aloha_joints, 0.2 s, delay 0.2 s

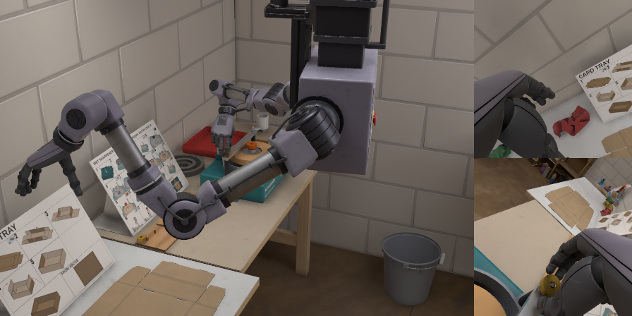R joints 41 41 39 63 -106 -117, 449 -562 188, 1 0 -100, 1 100 0, 33, tips 15 23 124, 23 71 125, 5 70 125, -11 40 66, -27 38 59. L joints 54 27 96 28 -112 3, 593 425 527, 0 0 -100, -100 0 0, 96, tips 15 12 123, 26 -105 124, 5 -106 125, -16 -106 122, -40 -102 103. Torso joints 663. Base. Camera -112 1562 1202, 22 -88 -43, -97 -23 -1
[0.936, 0.471, 1.684, 0.489, -1.961, 0.054, 1.00, 0.015, 0.012, 0.123, 0.026, -0.105, 0.124, 0.005, -0.106, 0.125, -0.016, -0.106, 0.122, -0.040, -0.102, 0.103, 0.722, 0.721, 0.676, 1.092, -1.854, -2.034, 0.34, 0.015, 0.023, 0.124, 0.023, 0.071, 0.125, 0.005, 0.070, 0.125, -0.011, 0.040, 0.066, -0.027, 0.038, 0.059, 0.663, 0.000, 0.000, 0.000]

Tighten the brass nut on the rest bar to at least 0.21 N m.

[0.935, 0.472, 1.684, 0.490, -1.961, 0.055, 1.00, 0.015, 0.012, 0.123, 0.026, -0.105, 0.124, 0.005, -0.106, 0.125, -0.016, -0.106, 0.122, -0.040, -0.102, 0.103, 0.721, 0.719, 0.680, 1.089, -1.858, -2.025, 0.28, 0.015, 0.027, 0.124, 0.023, 0.068, 0.125, 0.005, 0.065, 0.125, -0.011, 0.040, 0.066, -0.027, 0.038, 0.059, 0.663, 0.000, 0.000, 0.000]
